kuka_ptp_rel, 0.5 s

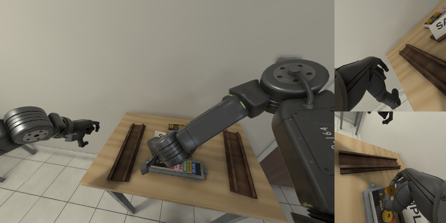R joints 112 16 -116 131 -128 61 -80, 378 45 78, 0 0 -100, 87 50 0, 12, tips 14 22 91, 15 55 92, 6 38 54, -8 35 48, -18 35 44. L joints 119 87 -114 134 70 -63 42, 430 298 134, 1 0 -100, -99 17 -1, 33, tips 13 -8 91, 13 -70 93, 6 -37 62, -9 -34 56, -18 -32 49. Torso joints 676. Base. Camera 138 0 507, 77 -2 -64, -2 -100 0

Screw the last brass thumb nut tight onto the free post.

R: PTP_REL {A1 -1.09, A2 -0.97, A3 -1.75, A4 -0.57, A5 -2.38, A6 -0.74, A7 1.10}
R: GRIP(0.0)
L: GRIP(33.1)
